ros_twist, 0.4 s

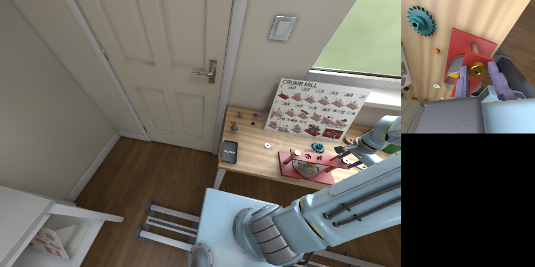R 408 -341 132, 0 -1 -100, -85 -53 0, 34. Base. Camera 12 202 660, 58 14 -80, 23 -97 0

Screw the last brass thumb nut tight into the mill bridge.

twist: {linear: {x: -0.028, y: 0.016, z: -0.001}, angular: {x: 0.00, y: 0.00, z: 2.10}}
gripper: {position: 0.034}
cmd_vel: {linear: {x: 0.000, y: 0.000}, angular: {z: 0.000}}
